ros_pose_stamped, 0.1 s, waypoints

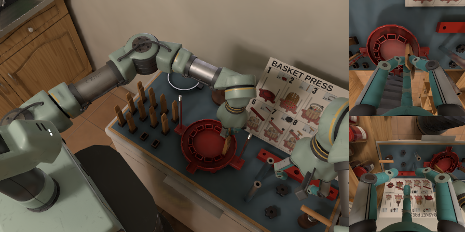R 488 -286 363, 0 0 -100, 23 97 0, 44, tips 0 -30 146, 26 15 146, -26 15 147. L 541 -41 170, 0 0 -100, 72 -69 0, 5, tips 0 14 149, 7 -4 147, -8 -4 148. Base. Camera 141 -289 990, 31 42 -85, 78 -63 -3
right_pose: {position: {x: 0.4876, y: -0.2862, z: 0.3628}, orientation: {x: 0.118, y: 0.993, z: 0.000, w: 0.000}}
right_gripper: {position: 0.0441}
right_thumb: {thumb_x: 0.0000, thumb_y: -0.0303, thumb_z: 0.1462}
right_index: {index_x: 0.0258, index_y: 0.0146, index_z: 0.1463}
right_middle: {middle_x: -0.0261, middle_y: 0.0152, middle_z: 0.1468}
left_pose: {position: {x: 0.5412, y: -0.0414, z: 0.1703}, orientation: {x: 0.920, y: 0.393, z: 0.002, w: 0.002}}
left_gripper: {position: 0.0046}
left_thumb: {thumb_x: 0.0000, thumb_y: 0.0137, thumb_z: 0.1487}
left_index: {index_x: 0.0074, index_y: -0.0042, index_z: 0.1471}
left_middle: {middle_x: -0.0076, middle_y: -0.0042, middle_z: 0.1476}
base: {forward: 0.0000, left: 0.0000, turn_left: 0.000}

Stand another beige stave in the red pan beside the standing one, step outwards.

right_pose: {position: {x: 0.4877, y: -0.2858, z: 0.3628}, orientation: {x: 0.118, y: 0.993, z: 0.000, w: 0.000}}
right_thumb: {thumb_x: 0.0000, thumb_y: -0.0295, thumb_z: 0.1457}
right_index: {index_x: 0.0255, index_y: 0.0154, index_z: 0.1460}
right_middle: {middle_x: -0.0263, middle_y: 0.0148, middle_z: 0.1461}
left_pose: {position: {x: 0.5417, y: -0.0421, z: 0.1701}, orientation: {x: 0.920, y: 0.393, z: 0.001, w: 0.001}}
left_gripper: {position: 0.0000}
left_thumb: {thumb_x: 0.0000, thumb_y: 0.0105, thumb_z: 0.1457}
left_index: {index_x: 0.0076, index_y: -0.0008, index_z: 0.1451}
left_middle: {middle_x: -0.0079, middle_y: -0.0008, middle_z: 0.1459}
base: {forward: 0.0000, left: -0.0001, turn_left: 0.000}
